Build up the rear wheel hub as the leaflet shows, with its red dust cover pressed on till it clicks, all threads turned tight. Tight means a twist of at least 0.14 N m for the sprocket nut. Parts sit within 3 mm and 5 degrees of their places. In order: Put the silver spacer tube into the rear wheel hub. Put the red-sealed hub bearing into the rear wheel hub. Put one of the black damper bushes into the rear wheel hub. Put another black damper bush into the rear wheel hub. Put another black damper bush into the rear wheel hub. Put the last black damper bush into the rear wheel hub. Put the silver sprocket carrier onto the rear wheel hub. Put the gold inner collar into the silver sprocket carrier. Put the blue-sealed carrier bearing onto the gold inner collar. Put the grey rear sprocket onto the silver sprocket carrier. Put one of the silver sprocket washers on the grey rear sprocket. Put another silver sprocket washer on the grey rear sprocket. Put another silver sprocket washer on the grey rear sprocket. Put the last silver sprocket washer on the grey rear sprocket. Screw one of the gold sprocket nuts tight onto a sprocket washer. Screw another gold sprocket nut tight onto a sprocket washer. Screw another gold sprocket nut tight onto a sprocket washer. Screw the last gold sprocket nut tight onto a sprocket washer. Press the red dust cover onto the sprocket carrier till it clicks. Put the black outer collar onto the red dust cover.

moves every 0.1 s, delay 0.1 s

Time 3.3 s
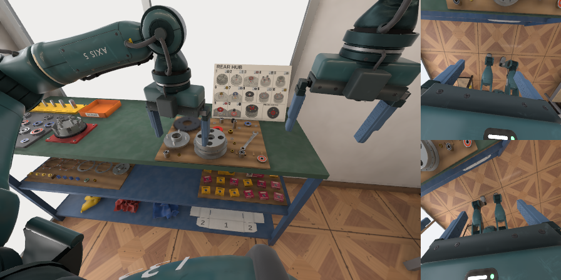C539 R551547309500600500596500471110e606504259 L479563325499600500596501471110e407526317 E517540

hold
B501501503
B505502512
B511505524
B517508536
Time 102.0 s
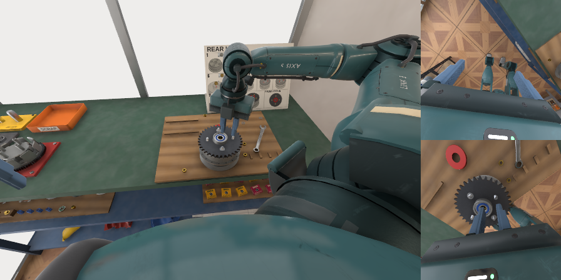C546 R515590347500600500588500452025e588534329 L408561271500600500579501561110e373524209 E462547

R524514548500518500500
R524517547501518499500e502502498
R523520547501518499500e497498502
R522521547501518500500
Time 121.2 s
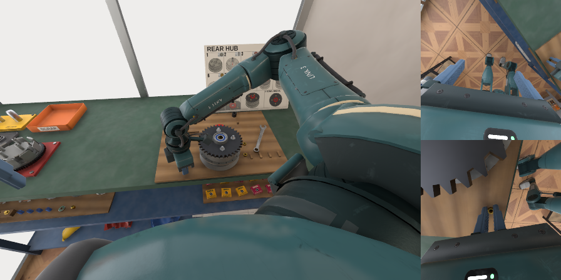C547 R475619325500600500540500408012e541533346 L408560271500600500579501561110e373524209 E462547

R503469502500474500500
R506465504500466499500
R509463508500462500500
R513465511500460500500
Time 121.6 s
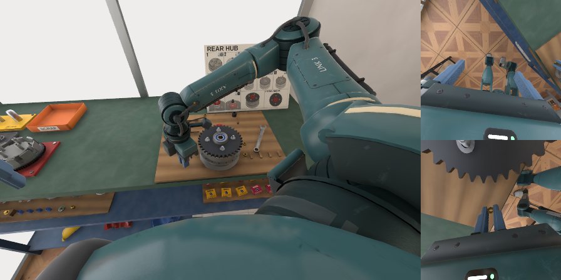C546 R477606327500600500573500432012e546526345 L408560271500600500579501561110e373524209 E462547

R517468514500460500500
R520472517500461499500e528493494
R524478520500461499500e530494492
R526484522500460500500
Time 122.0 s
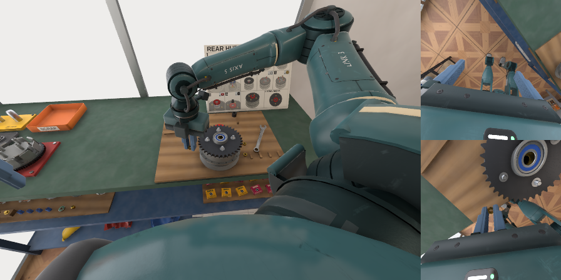C547 R484593333500600500599500483012e559523342 L408561271500600500579501561110e373524209 E462547

R526494521500462500500
R523503519500466500500
R515509512500477499500
R506509505501489499500
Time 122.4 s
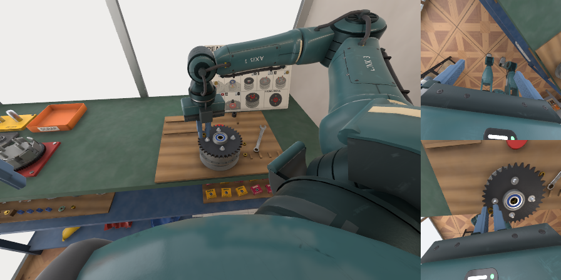C547 R495591341499600499594501534012e569527339 L408560271500600500579501561110e373524209 E462547

R500506501
R499503500500499500500
hold
hold
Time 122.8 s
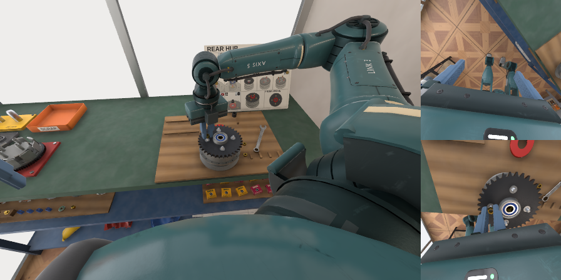C546 R495594342500600500592500539012e569527339 L408560271500600500579501561110e373524209 E462547

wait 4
R500500499
hold
hold
hold
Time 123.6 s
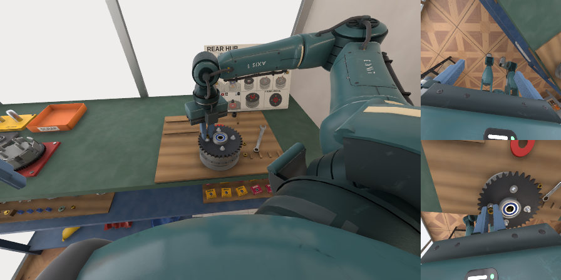C547 R495594341500600500592500539012e569527339 L408560271500600500579501561110e373524209 E462547

R500504500
R500508500
R500507500
R500504500
hold
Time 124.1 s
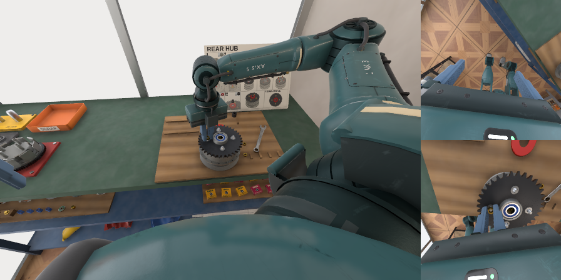C547 R495596341500600500592500539012e569528339 L408561271500600500579501561110e373524209 E462547

hold
R500500500500523500500
R500500500500546500500e499498500
R500500500500556500500
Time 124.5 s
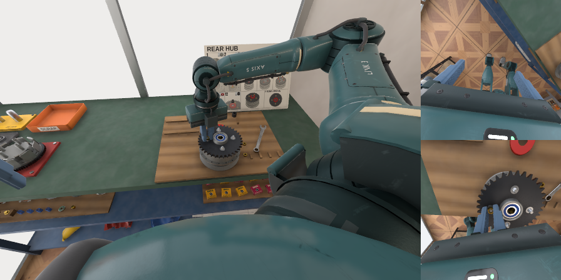C547 R495596341500600500598500518012e569528340 L408561271500600500579501561110e373524209 E462547

R500500500500555500500
R500500500500556500500e501497499
R500500500500556500500
R500500500500556500500
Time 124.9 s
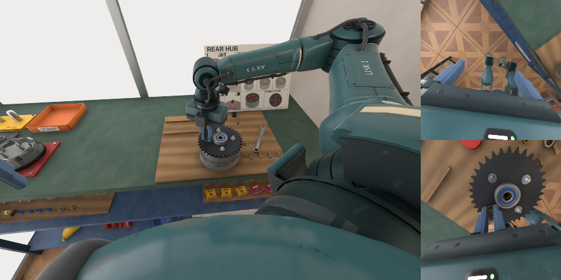C546 R495596341500600500580500441012e569527339 L408560271500600500579501561110e373524209 E462547

R500500500500555500500
R500500500500556500500e499497500
R500500500500556500500
R500500500500557500500
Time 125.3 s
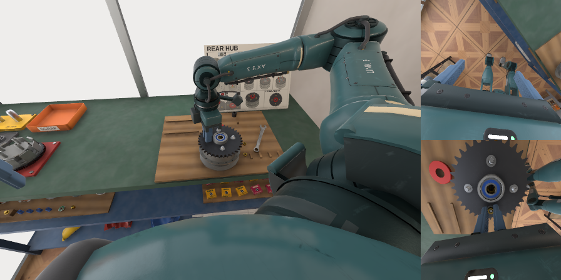C546 R495596341500600500513500401012e569527339 L408561271500600500579501561110e373524209 E462547

R500500500500557500500
R500500500500556500500e497498500
R500500500500556500500
R500500500500557500500
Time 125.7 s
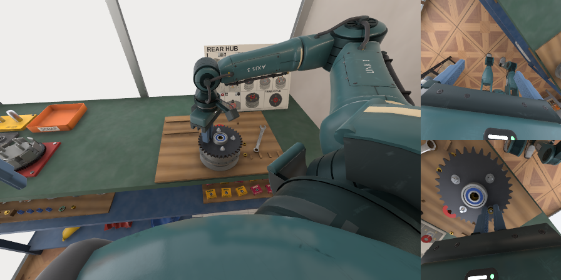C546 R495597341500600500436500423012e569527339 L408561271500600500579501561110e373524209 E462547

R500500501500557500500e497498500
R500500501500556500500
R500500501500556500500
R500500500500556500500e498498500
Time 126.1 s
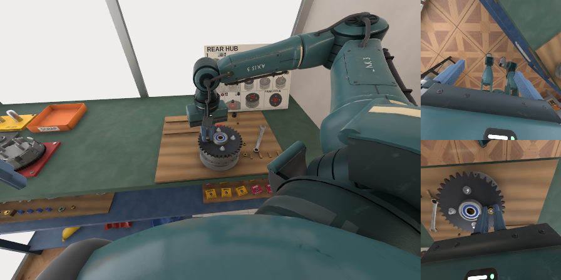C546 R495596341500600500400500494012e569526339 L408561271500600500579501561110e373524209 E462547

R500500500500557500500
R500500500499556500500
R500500500499553500500e498498500
R500500500500533500500
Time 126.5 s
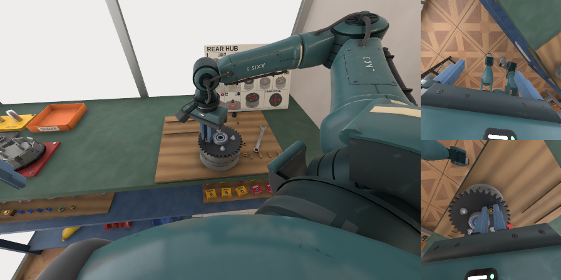C547 R495596341500600500427500568012e568525339 L408561271500600500579501561110e373524209 E462547

R500500500500513500500
hold
hold
R500500500500500500510
